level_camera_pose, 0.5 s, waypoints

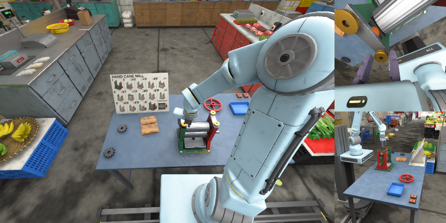R 105 527 366, 1 100 0, 95 -1 -32, 40. Base. Head 0 49. Camera 779, 0 76 65, 100 0 0
R526632342501600500595499468040 B500500500 E500500

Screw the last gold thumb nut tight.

R525632342500600500595499468019
